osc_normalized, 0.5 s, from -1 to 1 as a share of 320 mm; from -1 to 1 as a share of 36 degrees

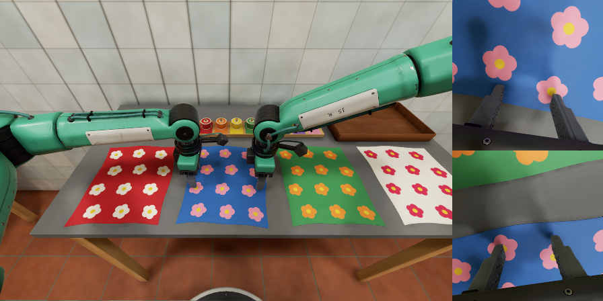R 490 -102 27, 0 -1 -100, -100 5 0, 60. L 499 101 25, 0 0 -100, -100 4 0, 60. Base. Head 0 46. Camera 136 0 512, 70 0 -72, 0 -100 0

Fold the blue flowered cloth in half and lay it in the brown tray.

[0.001, 0.003, -0.016, 0.000, 0.000, 0.000, -0.08, 0.000, -0.002, -0.018, 0.000, 0.000, 0.000, -0.09, 0.000, 0.000, 0.000, 0.000, 0.000]
